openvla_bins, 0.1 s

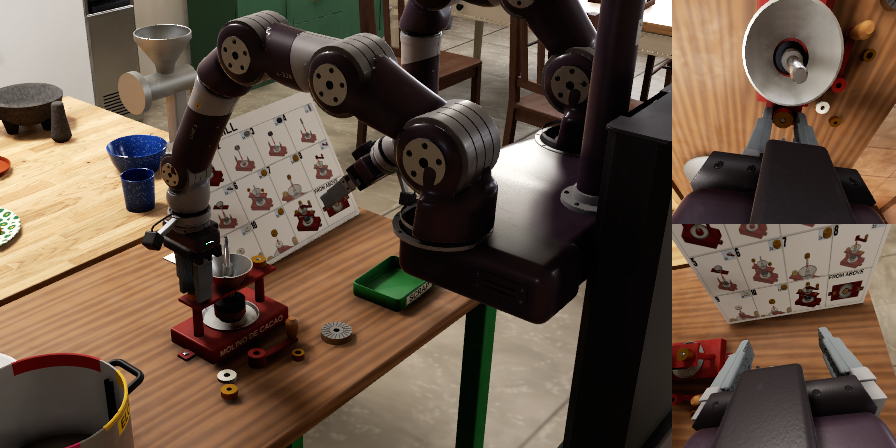R 17 -65 1769, -57 43 69, 60 -36 72, 94. L -237 109 1549, 0 89 46, 72 32 -62, 33. Base. Camera 1786, 0 -89 -45

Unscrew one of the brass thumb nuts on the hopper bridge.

128 128 128 128 128 128 255 128 128 128 128 136 134 89 128 128 128
